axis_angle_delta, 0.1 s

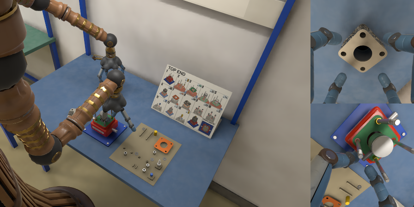R 495 34 143, -5 13 -99, 93 36 0, 21, tips 0 -20 179, 145 0 158, 0 20 179, -146 0 157. L 700 369 88, 0 0 -100, 1 100 0, 108, tips 0 64 179, 64 0 179, 0 -64 179, -64 0 178. Base. Camera 72 -745 1108, 49 52 -69, 78 -62 9

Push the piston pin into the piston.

right position: 0.1 -0.1 2.5; rotation: -0.92 -0.38 0.07 7.6; gripper: 2.1; thumb: 0.0 0.0 0.0; index: 0.0 0.0 0.0; middle: 0.0 0.0 0.0; ring: 0.0 0.0 0.0
left position: 0.0 0.0 0.0; gripper: 10.8; thumb: 0.0 0.0 0.0; index: 0.0 0.0 0.0; middle: 0.0 0.0 0.0; ring: 0.0 0.0 0.0
base: 0.0 0.0 0.0
